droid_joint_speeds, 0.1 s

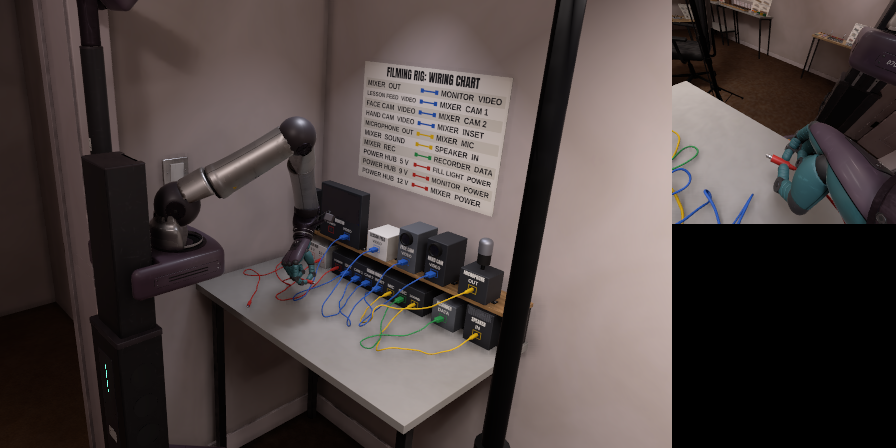R joints 34 59 40 104 123 -81 39, 395 -133 123, 10 -39 -92, -99 -17 -4, 0, tips 18 37 105, 19 56 108, 7 45 62, -10 42 57, -20 38 54. Torso joints 785. Base. Camera -597 -1245 858, 66 67 -34, 72 -69 5

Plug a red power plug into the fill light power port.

[-0.24, -0.25, 0.45, 0.24, -0.13, -0.04, -0.11, 1.00, 0.000, 0.000, 0.000, 0.000, 0.000, 0.000, 0.000, 0.000, 0.000, 0.000, 0.000, 0.000, 0.000, 0.000, 0.000, -0.002, 0.000, 0.000, 0.00]
